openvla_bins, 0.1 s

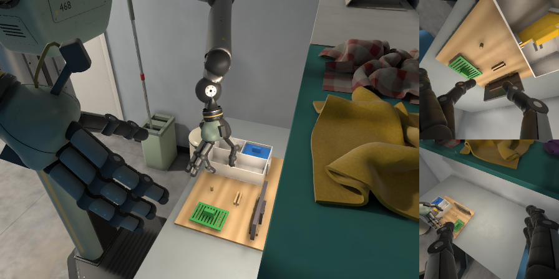R -86 30 345, 76 42 49, 23 53 -81, 126, tips 0 -75 145, 23 74 147, 0 74 147, -23 74 147. L 39 79 876, 18 95 25, 90 -26 35, 48, tips 0 33 145, 23 -103 129, 0 -32 147, -23 -102 129. Base. Camera 726, 0 -79 -61

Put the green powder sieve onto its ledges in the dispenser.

128 128 128 128 128 128 255 128 128 128 128 128 128 128 128 128 128 128 128 123 136 119 129 147 143 98 128 128 128 128 128 128 128 128 128 128 128 128 128 128 128
